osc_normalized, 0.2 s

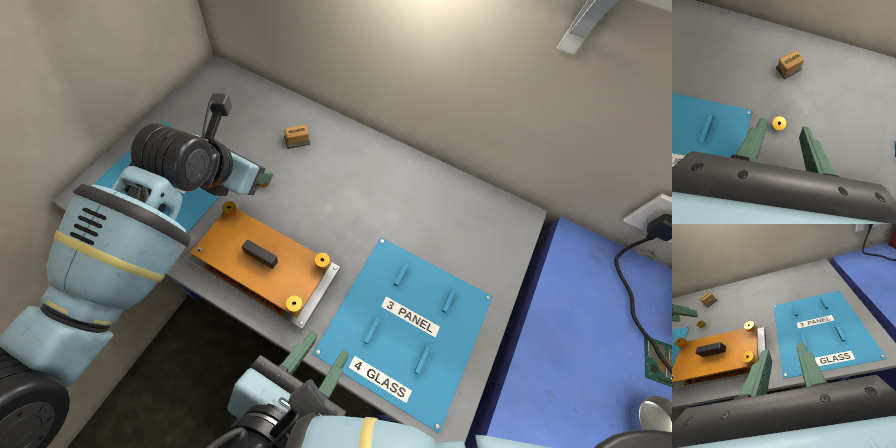R 379 -79 123, 81 -12 -58, -14 -99 1, 36. L 619 162 73, 57 -8 -82, -13 -99 1, 46. Base. Camera 309 -101 624, 44 14 -89, 39 -92 4

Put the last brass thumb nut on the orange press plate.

[0.000, 0.000, 0.000, 0.000, 0.000, 0.000, 0.35, 0.018, 0.000, -0.039, 0.000, 0.000, 0.000, 0.35, 0.000, 0.000, 0.000]
